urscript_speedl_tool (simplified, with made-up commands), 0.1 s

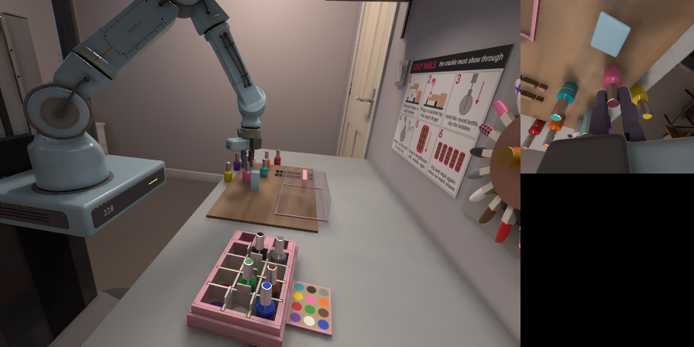R -22 268 786, 0 100 -1, -82 -1 -57, 14. Base. Camera 342, 2 36 93, 100 -6 0

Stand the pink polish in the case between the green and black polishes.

speedl(in_tool([0.022, 0.022, -0.170, 0.00, 0.00, 0.00]), a=5)
rq_move(253)
set_base([0.000, 0.000, 0.00])
